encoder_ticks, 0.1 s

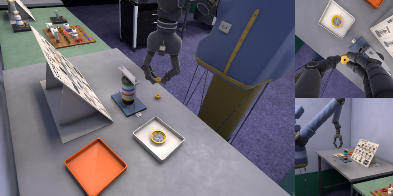R joints 138 12 -126 119 -47 30 -118, 608 32 995, 0 0 -100, 67 -74 0, 14, tips 0 -19 176, 15 17 177, -15 18 178. Torso joints 577. Base. Camera 968 431 1347, -47 -60 -65, -82 56 8
3615,2180,609,3405,1516,2387,704,14,0,-19,176,15,17,177,-15,18,178,577,0,0,2048

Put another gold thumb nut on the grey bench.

3588,2171,630,3429,1516,2353,838,0,0,-4,170,15,5,173,-15,6,173,577,0,0,2048
